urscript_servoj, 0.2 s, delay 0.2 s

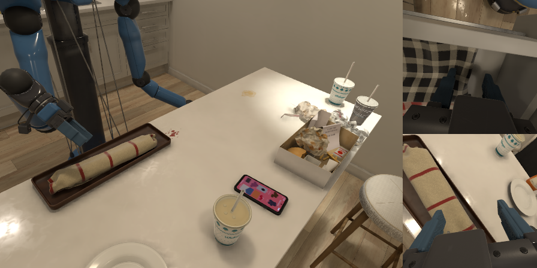R joints 24 26 124 39 -107 -69, 586 -291 1049, 70 35 -62, 71 -43 56, 94. L joints 49 1 63 -3 -67 -138, 268 454 482, -7 0 -100, -100 1 7, 48. Torso joints 573. Base. Camera 1198 -504 1560, -50 60 -63, 72 69 9
servoj([0.4146, 0.4585, 2.1711, 0.6868, -1.8655, -1.1986]) # right
rq_move(0) # right
servoj([0.8617, 0.0178, 1.1065, -0.0596, -1.1727, -2.4136]) # left
rq_move(124) # left
set_torso([0.573])
set_base([0.000, 0.000, 0.0000])

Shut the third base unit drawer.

servoj([0.8346, 0.0266, 1.1273, -0.1402, -1.2789, -2.3617]) # left
set_base([0.000, 0.000, 0.0001])
